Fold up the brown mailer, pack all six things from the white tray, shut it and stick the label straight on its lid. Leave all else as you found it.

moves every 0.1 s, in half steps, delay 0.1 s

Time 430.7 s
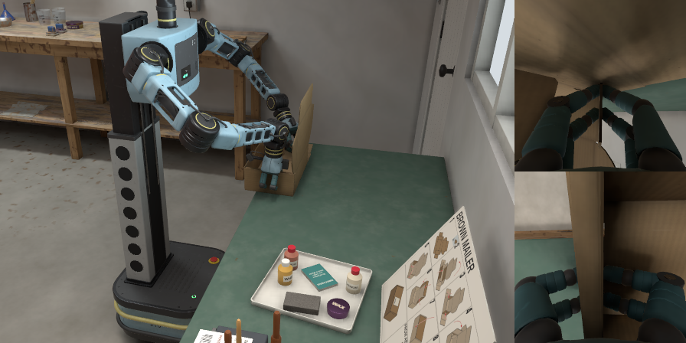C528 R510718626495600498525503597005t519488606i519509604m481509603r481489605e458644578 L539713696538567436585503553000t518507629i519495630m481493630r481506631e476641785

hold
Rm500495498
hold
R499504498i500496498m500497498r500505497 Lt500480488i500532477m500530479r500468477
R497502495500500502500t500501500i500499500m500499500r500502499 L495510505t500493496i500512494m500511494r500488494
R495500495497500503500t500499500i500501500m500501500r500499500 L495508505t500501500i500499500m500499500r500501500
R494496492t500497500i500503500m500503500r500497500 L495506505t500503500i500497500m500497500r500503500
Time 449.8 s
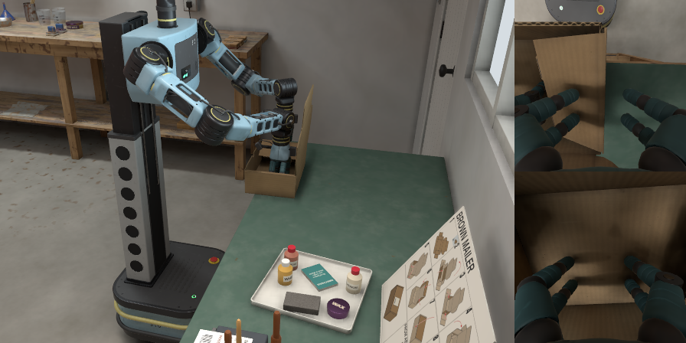C528 R519716647500600500526500597064t518458631i519539631m481543631r481459630e467645593 L523702685500600499522501598056t519536619i519463618m481463619r481536618e486661751

L499514496t500496499i500508497m500509497r500492498
L498526489t500490497i500520492m500519493r500483495
L497538487t500484495i500528487m500527489r500475490
L496544489502500500500t500483492i500527485m500527486r500476487
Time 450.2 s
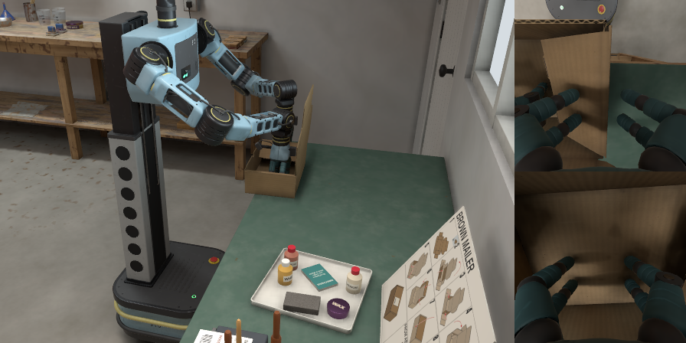C528 R519716647500600500526500597065t518458631i519540631m481543631r481459630e467645593 L523705684500600499522501597035t519527616i519476614m481475614r481523615e486661750

L498546491t500490494i500516490m500516491r500487492
L497546493502502500500t500506497i500489500m500489499r500509498
L496538491503502503500t500510499i500482504m500482502r500513500
L497530495505502503500t500505498i500484504m500485502r500508499
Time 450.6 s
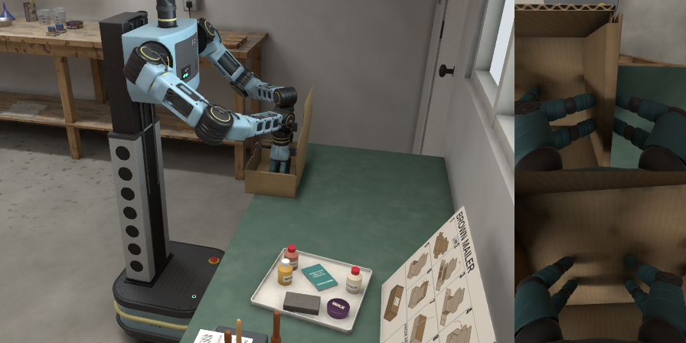C528 R519716647500600500526500597065t518458631i519539631m481543631r481459630e467645593 L523711683499600500522500597028t519524611i519480608m481479609r481523610e485663748

L500518500507500504500t500502499i500487502m500488501r500506499
L501512504507500504500t500497499i500496500m500496500r500498499
L501510504507500504500t500497499i500504498m500504498r500496498
L501510504507500504500i500505498m500505498
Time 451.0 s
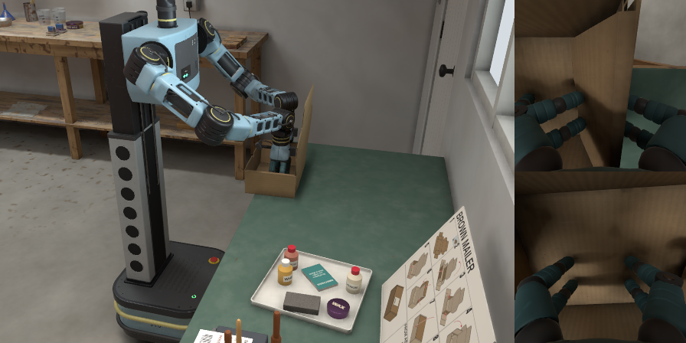C528 R519716647500600500526500597065t518458631i519539631m481543631r481459630e467645593 L523714684497600504522497597033t519524609i519475609m481475609r481524609e485663747

Lt500498498i500506497m500506497r500495498
Lt500498499i500506498m500506499r500496499
L501502502t500500501i500500501m500500502r500501502
hold
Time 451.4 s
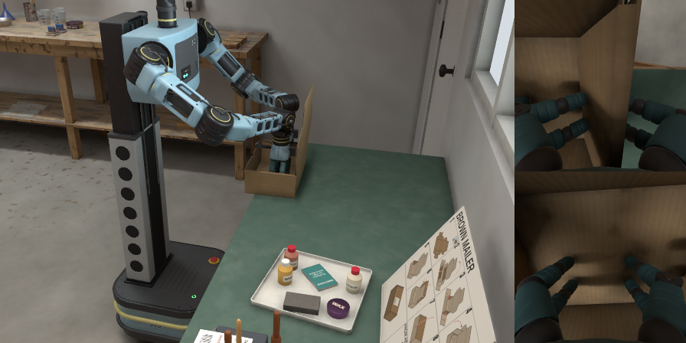C528 R519716647500600500526500597065t518458631i519539631m481543631r481459630e467645593 L523714684496600506522495597026t519521608i519479608m481479608r481520607e486663746

Lt500498499i500504499m500504499r500496499
Lt500493495i500511493m500511493r500489493
Lt500489492i500517488m500517488r500483488
Lt500493496i500512492m500513492r500488492
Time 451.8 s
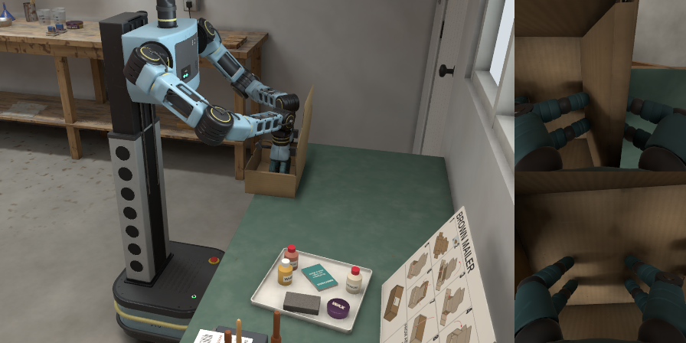C528 R519716647500600500526500597065t518458631i519539631m481543631r481459630e467645593 L523715684496600506522495597018t519518607i519484606m481483606r481517607e486663746

Lt500497498i500504498m500505497r500494496
Lt500495496i500507496m500507495r500490493
Lm500506496
L500498500t500491493i500512492m500512491r500485488
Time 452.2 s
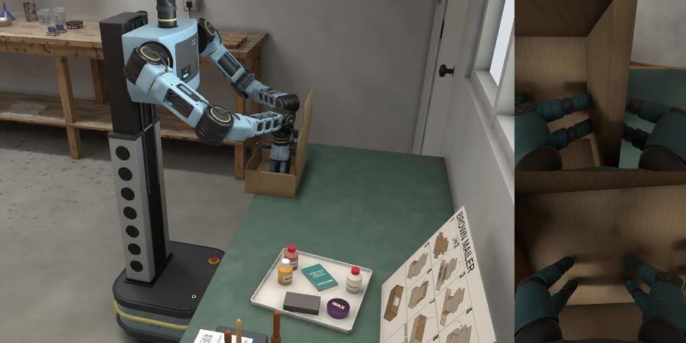C528 R519716647500600500526500597065t518458631i519539631m481543631r481459630e467645593 L523715685496600506522495597015t519517607i519486605m481485606r481516606e486663746

Lt500491492i500513491m500513490r500484487
Lm500513490r500484487
Li500510493m500510493r500486489
L497494495t500489491i500511495m500510497r500483488
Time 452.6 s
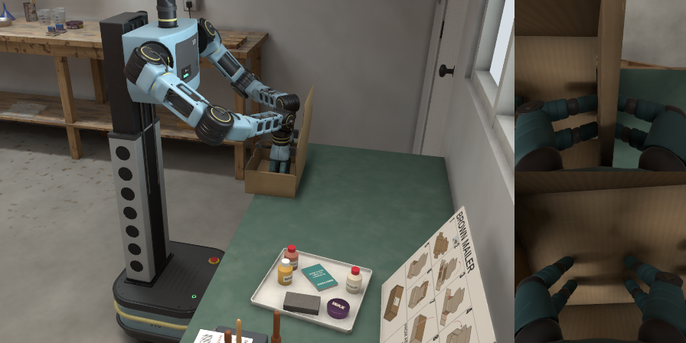C528 R519716647500600500526500597065t518457631i519539631m481543631r481458630e467645593 L523715685496600506522495597004t519513606i519492602m481492601r481512605e486663746

Li500510496
Lt500489491r500483487
Li500511493m500510494r500483485
Lr500483484
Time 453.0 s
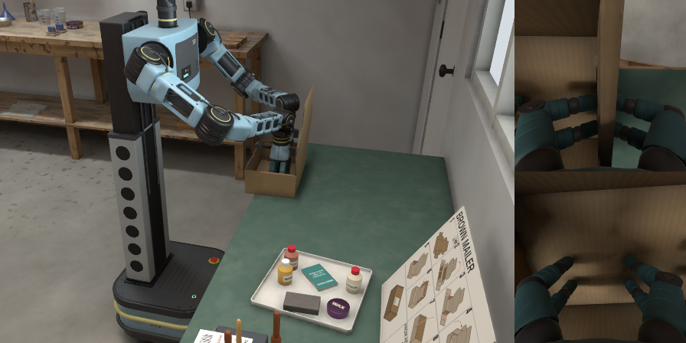C528 R519716647500600500526500597065t518457631i519539631m481543631r481458630e467645593 L524715685496600506522495597003t519511606i519492604m481492604r481511606e485663747

L497496495
hold
L499496496
L500498500504502499500
L501500506509502498500
L502502511513500499500
L503502515515500497500
Lt500490490i500511493m500510495r500483483
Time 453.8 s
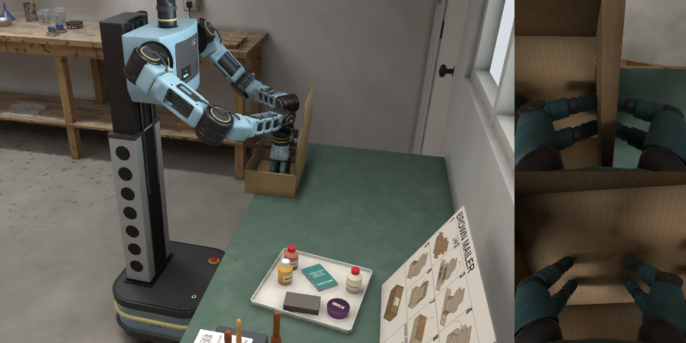C528 R519716647500600500526500597065t518458631i519540631m481543631r481459630e467645593 L524715686497599510522491597003t519511606i519492604m481492604r481511606e486662746

hold
hold
hold
hold
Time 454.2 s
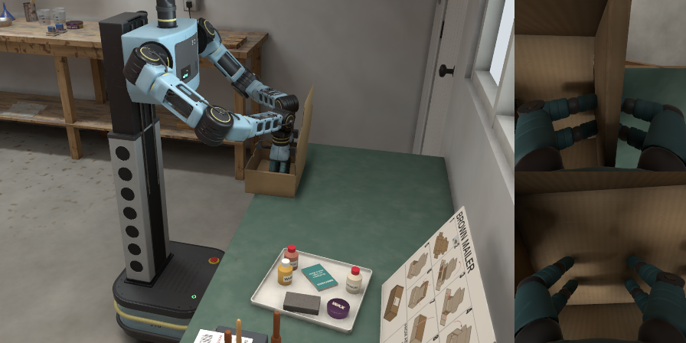C528 R519716647500600500526500597069t518458631i519543631m481544631r481459630e467645593 L524715687498599513522488597003t519511606i519492604m481492604r481511606e486662746

hold
L499508504495500503500t500491491i500509496m500508498r500485485
L500512502489500504500t500492493i500507498m500506500r500487487
L498516500485500505500t500493493i500505499m500504501r500488488
L499520498485500505500t500494494i500504500m500503502r500488489
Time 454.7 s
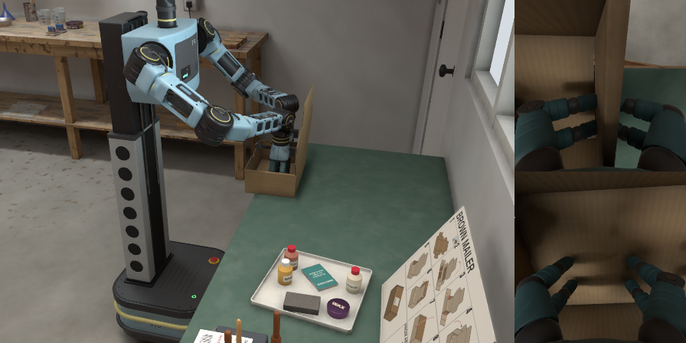C528 R519716647500600500526500597069t518457631i519543631m481544631r481458630e467645593 L524715686498600510522491597003t519511606i519492604m481492604r481511606e486662747

L499524498488500506500m500503502r500489490
L499530498t500496498i500507497m500507496r500491495
L499534498t500497498i500507496m500507494r500492496
L499536498i500506497r500493497
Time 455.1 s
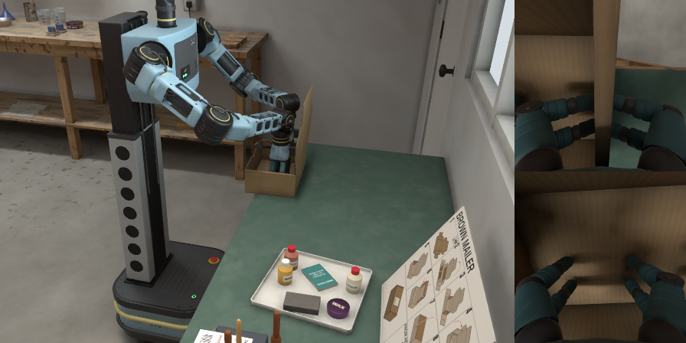C528 R519716647500600500526500597069t518457631i519542631m481544631r481458630e467645593 L524716686496600503522498598004t519510605i519491604m481491606r481510604e485663748

L498540500m500506496
L498542500
Lm500504500
hold
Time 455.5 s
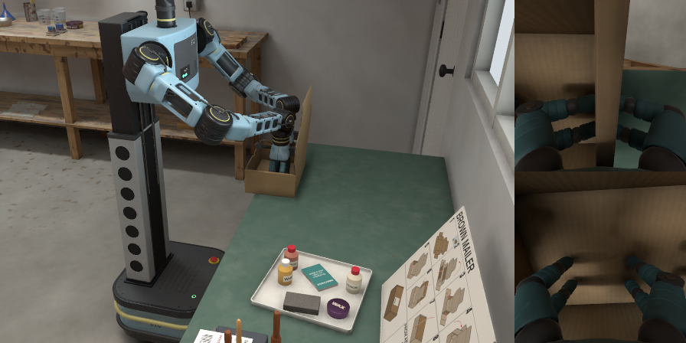C528 R519716647500600500526500597069t518457631i519542631m481544631r481458631e467645593 L524718686496600503522498598004t519511606i519492602m481492602r481511604e484663748

Li500504500
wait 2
L498520500
L498514500
L498508500
L498504500
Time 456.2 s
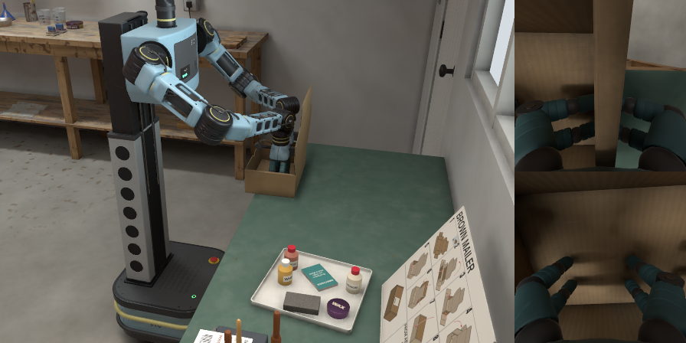C528 R519716647500600500526500597069t518457631i519542631m481544631r481458631e467645593 L524718686496600503522498598004t519511606i519491603m481491603r481511604e484663748

L498504500
hold
Li500505498m500505498
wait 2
R498502491500498500500
R499490485500496500500 L497504497
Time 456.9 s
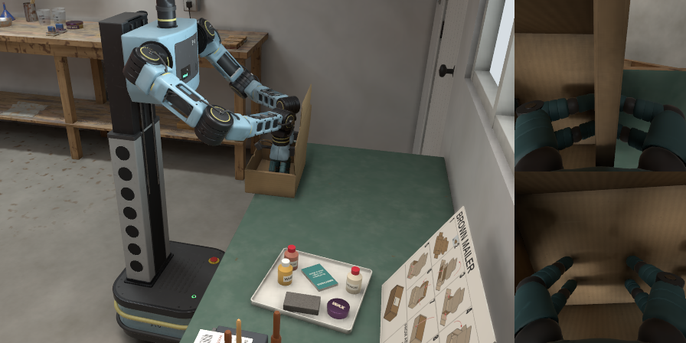C528 R519716647500600500526500597069t518457631i519542631m481544631r481458630e467645593 L524718686496600503522498598005t519512606i519491604m481491604r481511605e484663748

R498478481
R501468480500494500500 L497504495
R499470467t500499500i500501499m500502500r500498500 L499504479500502500500
R501478451i500501499 L501504459
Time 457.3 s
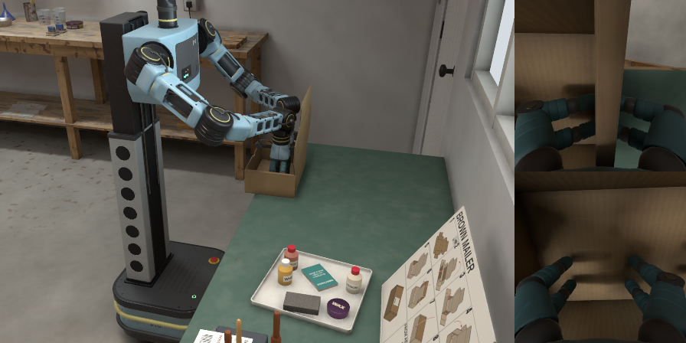C528 R519713644500600500523500597072t518456631i519544631m481544631r481457631e466644590 L524718686496600503522498598005t519512606i519491604m481491604r481511605e485663748

R502486439500500500500 L503504441i500506497
R503490433e484484461 L503504433
R504492431e484482461 L502504431i500505497
R503492433 L502504431
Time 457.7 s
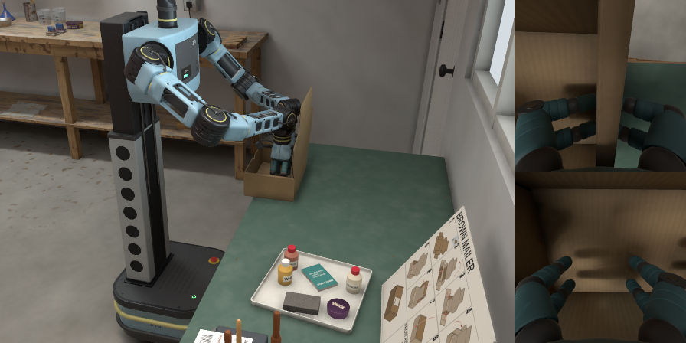C528 R519711635500600501523500597074t518455631i519545630m481545631r481455631e463641583 L525718677496600503523498597004t519512606i519491604m481491604r481511605e487663739

R503490433498502500500 L501504433
R503490433 L504504431500502500500
R503492433 L504504431
R504492431 L504504431
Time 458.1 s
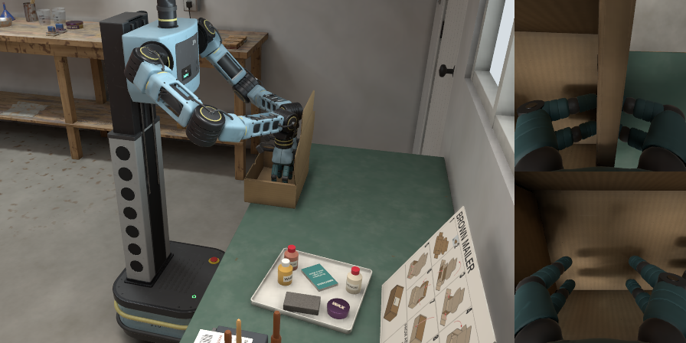C528 R520709624500600500524500597074t518455631i519545630m481545631r481455631e460639578 L526718666496600503523498597004t519512606i519491604m481491604r481511605e489662729

R504492431 L503504433
R503490433 L503504433
R503490433500502500500 L503504433
R503490433 L502504431500502500500
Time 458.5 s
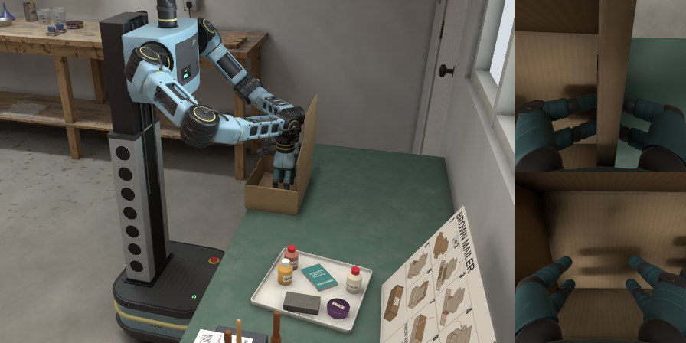C528 R521708613500600500524500597074t518455631i519545630m481545631r481455631e457637573 L527718656496600503523498597004t519512606i519491604m481491604r481511605e490659718

R503492433 L504504431
R503492433 L504504431
R503492433 L503504433
R504490437 L502504437
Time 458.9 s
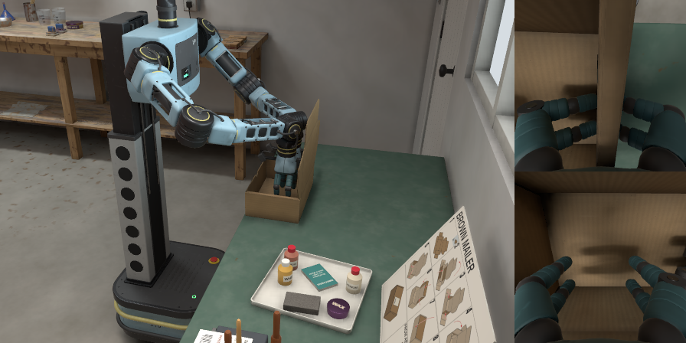C528 R522707603500600500525500597074t518455631i519545630m481545631r481455631e454636569 L528718645496600503524498597004t519512606i519491604m481491604r481511605e490653706

R503492453 L500504455
L500504475
hold
L498504500
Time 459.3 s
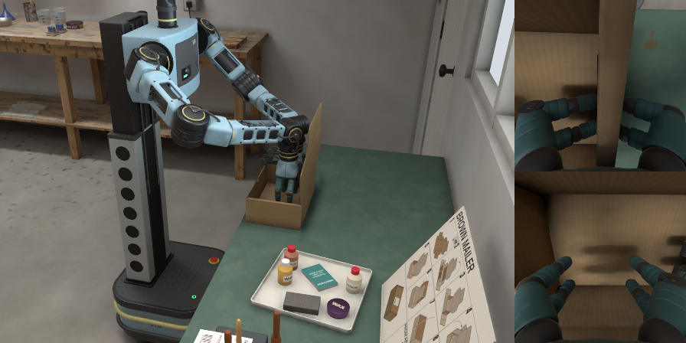C528 R522706595500600500525500597074t518455631i519545630m481545631r481455631e452635568 L528718637496600504524497597004t519512606i519491604m481491604r481511605e489648698

hold
hold
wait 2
R499500504
hold
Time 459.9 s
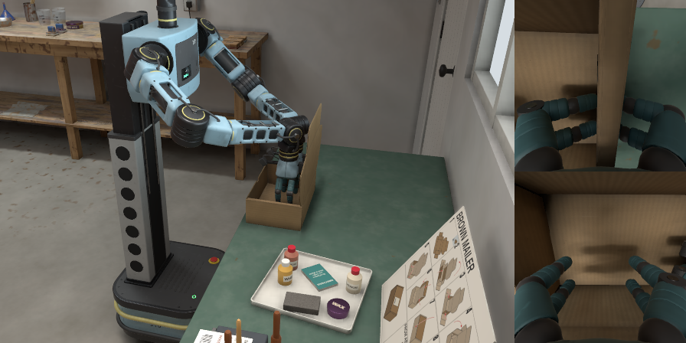C528 R522705595500600500525500597074t518455631i519545630m481545631r481455631e452635568 L528718637496600503524498597004t519512606i519491604m481491604r481511605e489648698

hold
R500500502
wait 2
R498494501 L497502503501502502500t500498499i500503499m500503499r500496498
R498486500500502500500 L497500505504502501500t500501500i500500501m500500501r500500501
R496480499 L498496508506502501500t500502500i500498500m500498500r500502500
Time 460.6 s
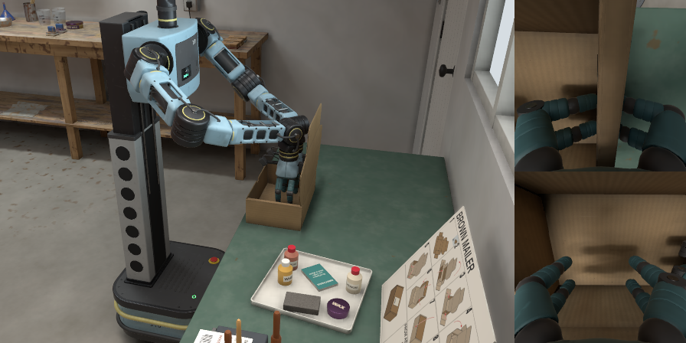C528 R522705596500600500525500597074t518455631i519545630m481545631r481455631e452635568 L528718637496600504524498597005t519512607i519491605m481491604r481511605e489648698

R494478499 L498496510506502499500t500504500i500496500m500496500r500504500
R494478501 L498494510506502499500t500506500i500492501m500492501r500507501
R491472502 L496484509t500503501i500495502m500495502r500504501
R480450497 L497448505t500510504i500487505m500487505r500511505
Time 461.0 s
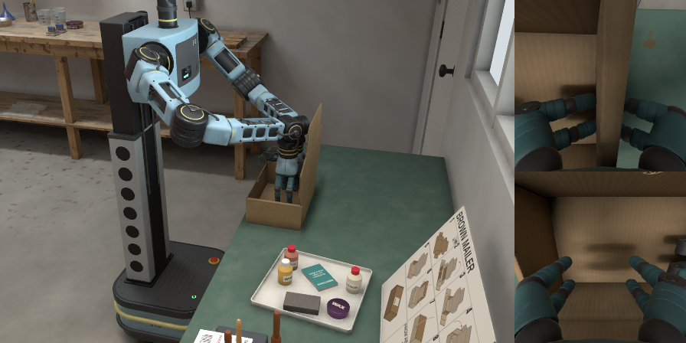C528 R522702595500600500525500597074t518455631i519545630m481545631r481455631e452633566 L528717638496600507525494597015t519517607i519486605m481486605r481516606e489648698

R466426488e474466469 L497408503499500498500t500520515i500476519m500476519r500523519
R454420467499500498500 L495376503493500496500t500526522i500476523m500476523r500523523
R446430442 L494366509487500493500
R445452419499500496500 L493380539486500489500i500488510m500489510r500512509
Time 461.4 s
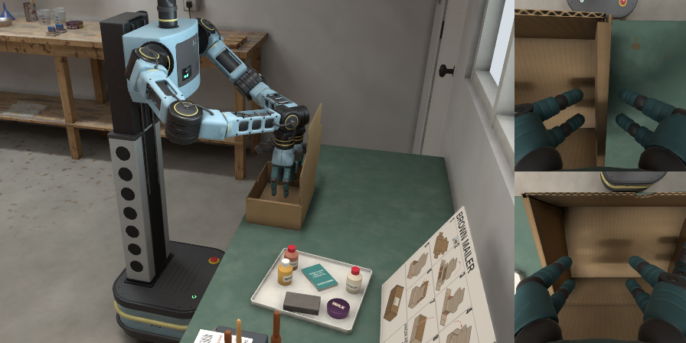C528 R517692592501600500525500597074t518455631i519545630m481545631r481455631e445628560 L528703638498600505526496597059t519539625i519464624m481464624r481536625e492649704

R447470403499500496500 L494402577489500487500t500500499i500498498m500499498r500501497
R449484394497500493500 L493428611492500484500t500494491i500503491m500503491r500497491
R449488392497500493500 L492448632493500484500e521520640
R445490393497500493500 L490462641497500485500t500494492i500505492m500504492r500495492e525498656
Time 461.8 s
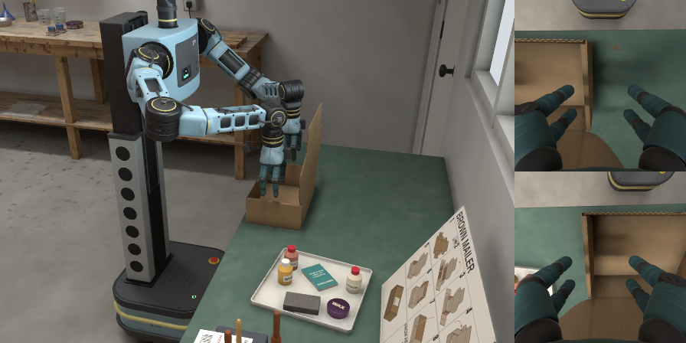C528 R509687577504600499525500597074t518455631i519545630m481545631r481455631e432624554 L527688649506600498525501597064t519540625i519461625m481461624r481539624e495654721

R440488398497502493500 L487470645499500485500t500494493i500506493m500506493r500494493e527472666
R423484416496510493500 L482476646499500487500t500498500i500502500m500503500r500497500e518454670
R405478439496520493500 L480478647498500489500t500494499i500509498m500510498r500491498e498454666
R391474464494526492500 L478478647498500489500t500498499i500503499m500503499r500497499
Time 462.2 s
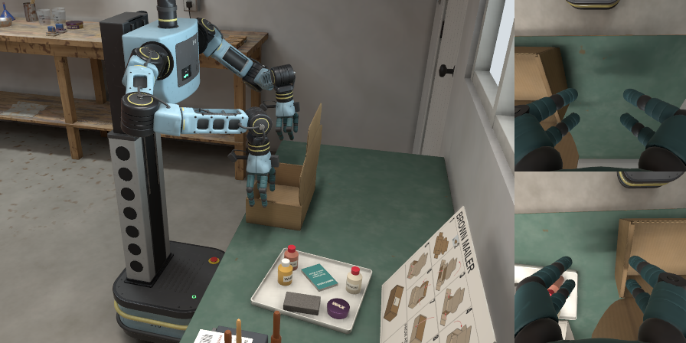C528 R499685561509600498528500596074t518455631i519545630m481545631r481455631e417618550 L526683671516599496526500597053t519535619i519466619m481466618r481534619e498649748

R384472479496530493500 L480478647498500489500t500493496i500510496m500510496r500490496
R381470489496532493500 L482478648499500487500t500490495i500514494m500514494r500486494
R379470492496532493500 L482478646497500487500t500500499i500500498m500501498r500500498
R378470494497532493500 L482478646497500487500t500504500i500493500m500493500r500507500
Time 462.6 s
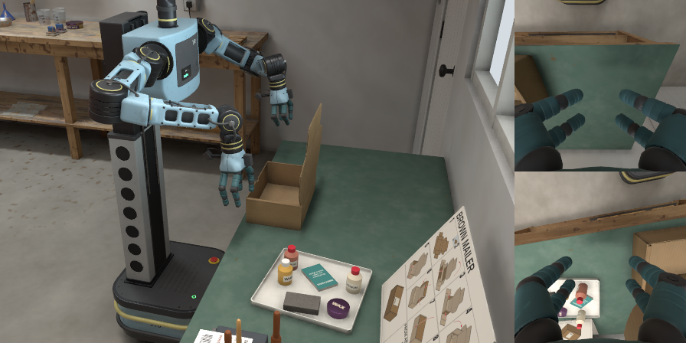C528 R481681557513599493543501590074t518455631i519545630m481545631r481455631e398608552 L523680693523597494526500597033t519526615i519477615m481477614r481523615e489643772

R378472494497532493500e384438549 L482478646496500489500
R378472494497532493500 L482478646499500496500
R386474494497530493500 L484478638499502504500
R417480497499522496500 L489480600
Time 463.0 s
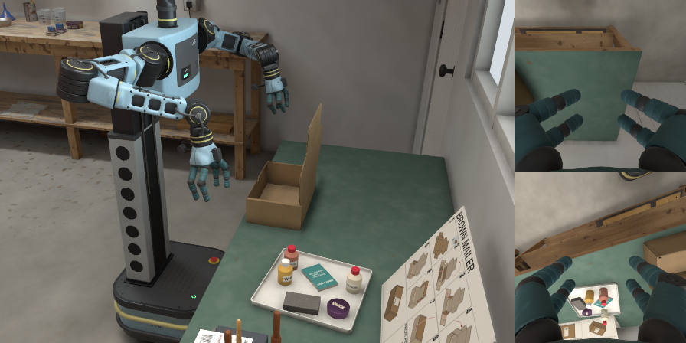C528 R462677556516598488558500582074t518455631i519545630m481545631r481455631e379598561 L521677716528596492525501597047t519532616i519468616m481469615r481531616e474623793

hold
hold
hold
R499500498 L500500502
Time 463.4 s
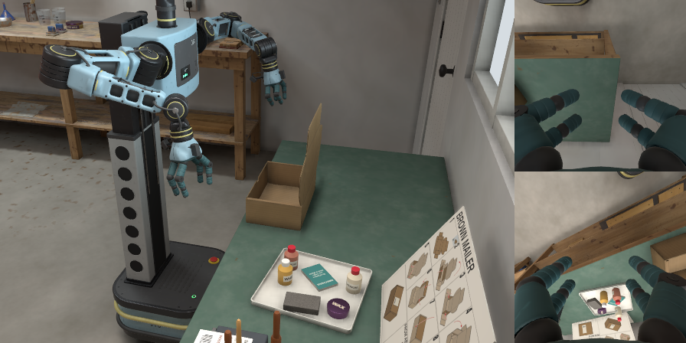C528 R454675555516598487564500577074t518455631i519545630m481545631r481455631e374595565 L520675726525596491526502596048t519532616i519468616m481468615r481532616e469613797

hold
hold
hold
Lt500505505i500495505m500495505r500505505
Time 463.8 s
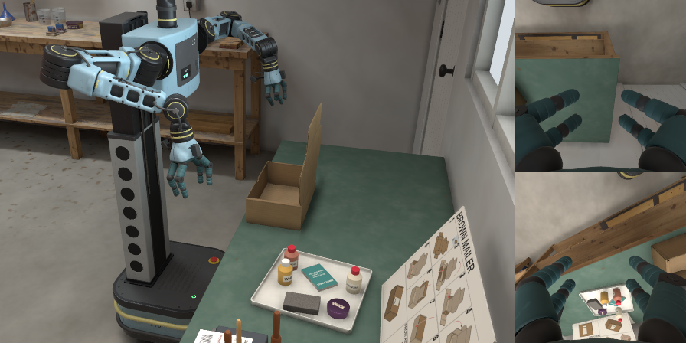C528 R454675555516598487564500577074t518455631i519545630m481545631r481455631e374595565 L520675726525596491526502596048t519532616i519468616m481468615r481532616e468613797

Lt500516512i500485512m500484512r500516512
Lt500527515i500473515m500473515r500527515
Lt500526510i500472511m500472511r500528511
Lt500516505i500482506m500482506r500517506
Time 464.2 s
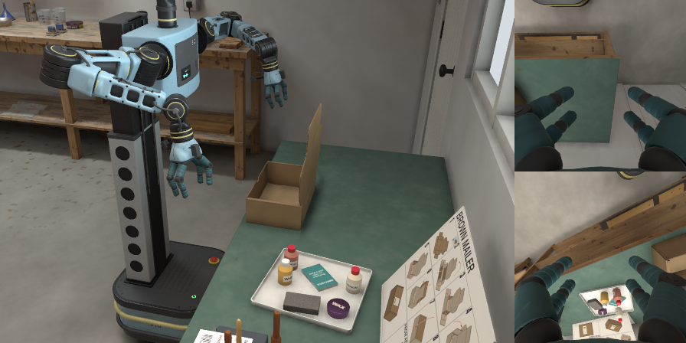C528 R454675555516598487564500577074t518455631i519545630m481545631r481455631e374595565 L520675726525596491526502596087t519553630i519450629m481450628r481551629e469613797

Li500491501r500509501
Lt500504500i500495500m500495500r500505500
hold
Rt500499500i500500501
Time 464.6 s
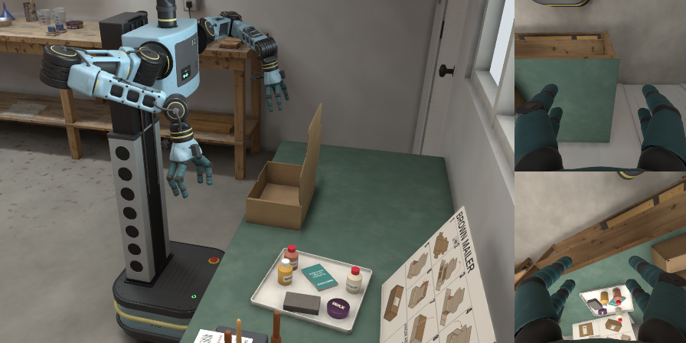C528 R454675555516598487564500577074t518455631i519545630m481545631r481455631e374595565 L520675726525596491526502596112t518565631i519434631m481434631r481566631e469613797

Rt500496501i500503501m500503501r500496501
Rt500490502i500510502m500510502r500490502
Rt500485501i500514501m500516501r500483501
Rt500485500i500514500m500514500
Rt500489499i500513499m500513499r500487499
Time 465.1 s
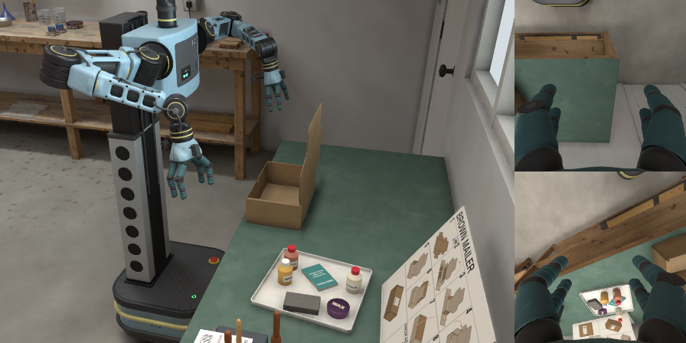C528 R454675555516598487564500577096t518443632i519556632m481556632r481443632e374595565 L520675726525596491526502596112t518566631i519434631m481434631r481566631e469613797

Rt500493499r500493499
Rt500497499
hold
R498498501
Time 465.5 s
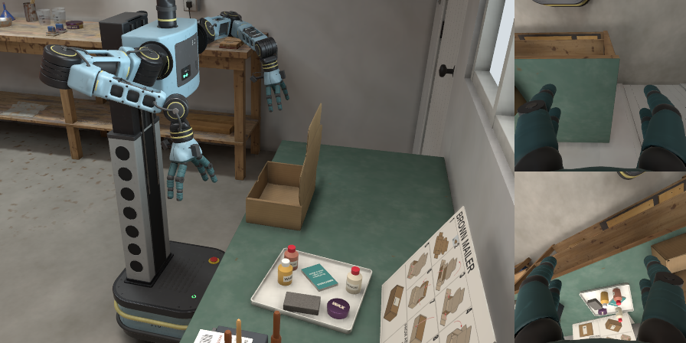C528 R454675555516598487564500577112t518434631i519566631m481566631r481434631e374595565 L520675726525596491526502596112t518566631i519434631m481434631r481566631e469613797

R498490501e500492500 L500490502e500490500
R498472501e500476500 L500474502e500474500
R498456501e500458500 L498456501e500456500
R498446501e500448500 L498446500e500448500
R498450501e500448498 L498448500e500450500
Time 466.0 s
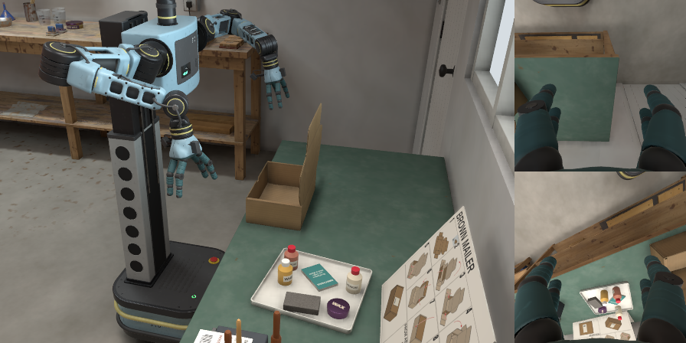C528 R454670555516598487564500577112t518434631i519566631m481567631r481434631e373590565 L520670726525596491526502596112t518566631i519434631m481434631r481566631e468608797

R500464500e500462498 L498462500e502464500
R500480500
hold
L498498501
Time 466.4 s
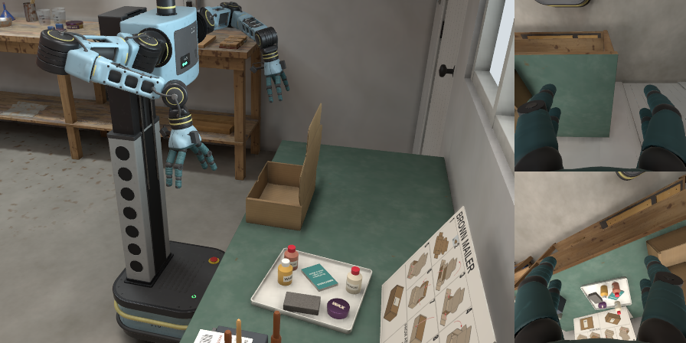C528 R454665555516598487564500577112t518434631i519566631m481567631r481434631e374585565 L520665726525596491526502596112t518566631i519434631m481434631r481566631e469603797

hold
hold
hold
B500497503
B499489511
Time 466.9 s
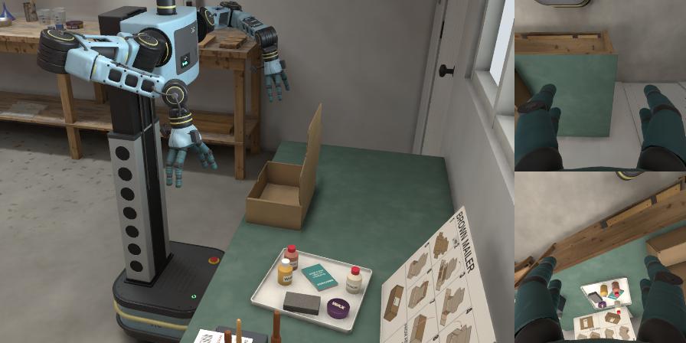C528 R454665555516598487564500577112t518434631i519566631m481567631r481434631e374585564 L520665726525596491526502596112t518566631i519434631m481434631r481566631e468603797

B498478522
B497467533
B496457542
B496448550
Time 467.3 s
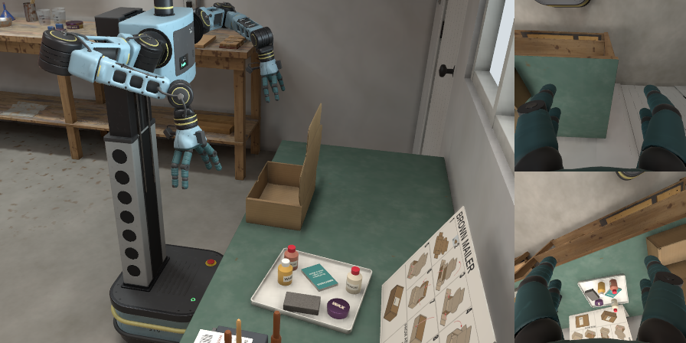C528 R460664549517598488558500582112t518434631i519566631m481567631r481434631e380585549 L513665724526596493519502598112t518566631i519434631m481434631r481566631e453604789

B496442557
B496438561
B496437563
B496437563
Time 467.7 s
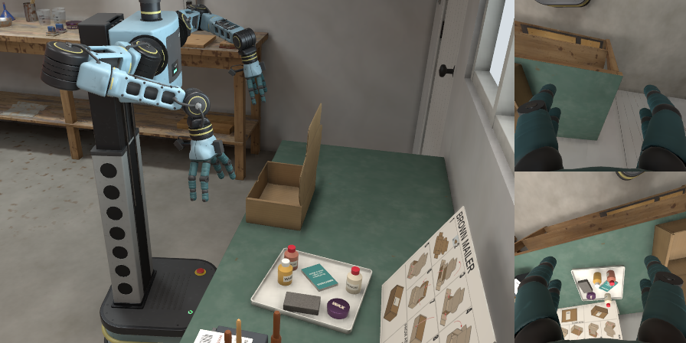C528 R474664535519598491543500590112t518434631i519566631m481567631r481434631e396585521 L496665716527596498502502600112t518566631i519434631m481434631r481566631e426603770

B496438562
B496442557
B496448551
B497457543
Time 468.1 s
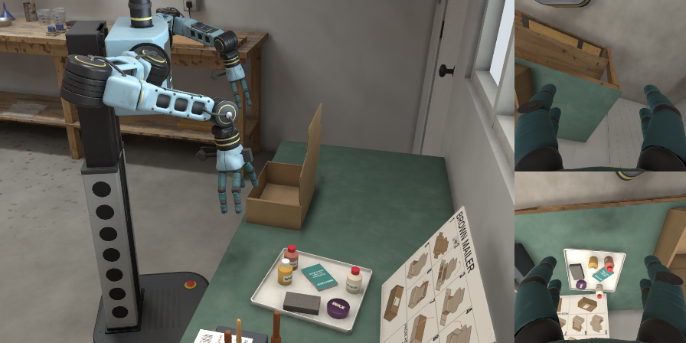C528 R492665523520598495526500596112t518434631i519566631m481567631r481434631e416585497 L482664706527596503484502599112t518566631i519434631m481434631r481566631e403603747

B497466534
B498477523
B499488512
hold
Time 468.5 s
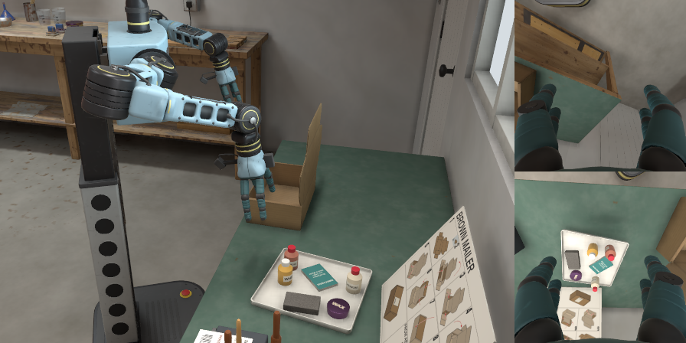C528 R502665518520598497518500598112t518434631i519566631m481567631r481434631e427585487 L475664700526596505475502597112t518566631i519434631m481434631r481566631e395603736

hold
hold
hold
hold
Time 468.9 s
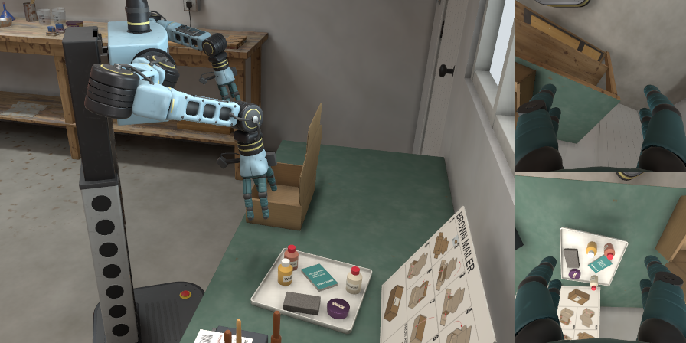C528 R502664519520598496517500598112t518434631i519566631m481567631r481434631e427585488 L475665700526596505475502597112t518566631i519434631m481434631r481566631e395603736

hold
hold
hold
R513508497499502498500t500501500i500498500m500498500r500501500 Lt500493500i500508500m500508500r500492500
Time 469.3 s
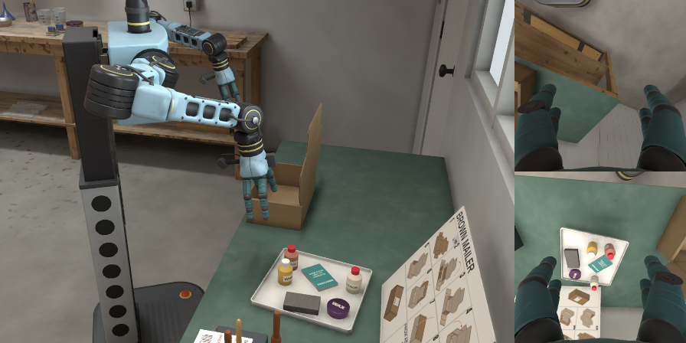C528 R502665519520598497517500598112t518434631i519566631m481567631r481434631e427585488 L475665700526596505475502597112t518566631i519434631m481434631r481566631e395603736

R529516490499506498500t500506502i500492503m500492503r500508503 Lt500488500i500512500m500513500r500488500
R541524485499508496500t500505500i500495500m500495500r500504500 Lt500489500i500511500m500512500r500488500
R547526484499510496500t500505500r500504500 Lt500489500i500511500m500511500r500489500
R547528484497510493500i500499498r500501498 Lt500489500i500511500m500511500r500489500
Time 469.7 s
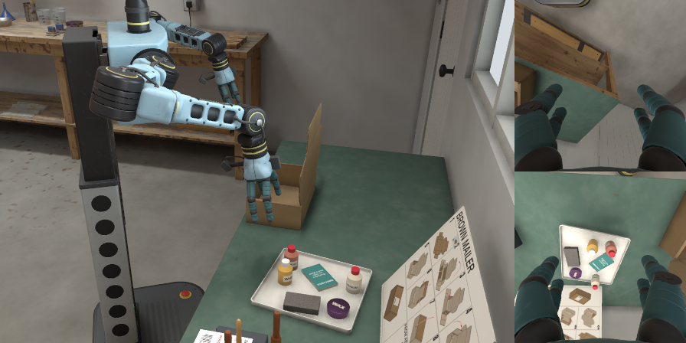C528 R506667517521598496520500598106t518439632i519561632m481561632r481439633e432587487 L475665700526596505475502597094t518554631i519444631m481446631r481555631e395603736

R547528484497510493500t500504500i500497499m500498499r500502499 Lt500489500i500511500m500512500r500489500
R547526484497510493500t500504499i500496499m500497499r500503499 Lt500490500i500511500m500511500r500489500
R547526484497510493500t500504500i500495500m500496500r500504500 Lt500489500i500511500m500511500r500489500
R547526484497508493500t500504500i500495500m500496500r500505500 Lt500495500i500511500m500505500r500490500
